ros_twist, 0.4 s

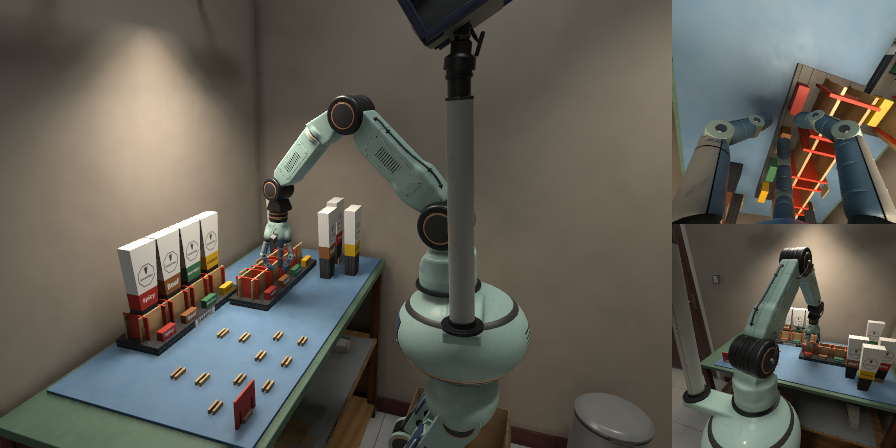R 507 -105 141, 0 4 -100, 97 -23 -1, 30, tips 0 -23 147, 20 11 146, -20 11 146. Base. Camera -99 1114 693, 31 -91 -29, -95 -32 1

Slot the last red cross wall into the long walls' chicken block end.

twist: {linear: {x: -0.089, y: 0.260, z: -0.008}, angular: {x: 0.05, y: -0.04, z: 0.56}}
gripper: {position: 0.030}
thumb: {thumb_x: 0.000, thumb_y: 0.000, thumb_z: 0.000}
index: {index_x: 0.000, index_y: 0.000, index_z: 0.000}
middle: {middle_x: 0.000, middle_y: 0.000, middle_z: 0.000}
cmd_vel: {linear: {x: 0.000, y: 0.000}, angular: {z: 0.000}}
